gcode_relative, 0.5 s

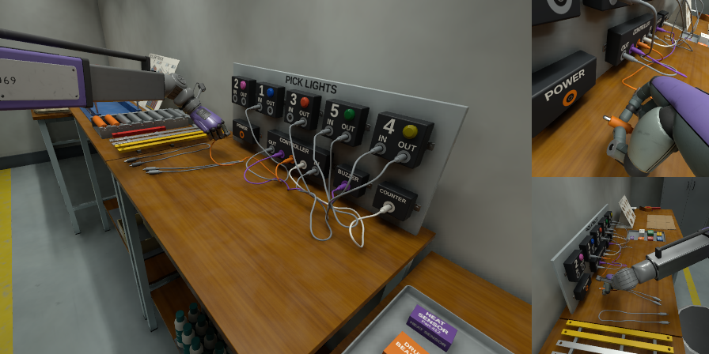R 771 266 58, 45 7 -89, 14 -99 -1, 0, tips 18 37 104, 19 57 102, 7 32 70, -8 29 64, -17 31 56. Base. Camera 257 -513 390, 61 64 -46, 74 -67 6

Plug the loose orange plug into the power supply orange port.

G91 G1 X35.8 Y-2.6 Z-6.1 A-0.5 B-0.5 C-7.6 S0.0
M100 (thumb) -1.9 -8.6 9.2
M100 (index) -2.7 7.9 8.6
M100 (ring) -0.6 -0.4 -1.1
M100 (little) -0.6 0.0 -1.9
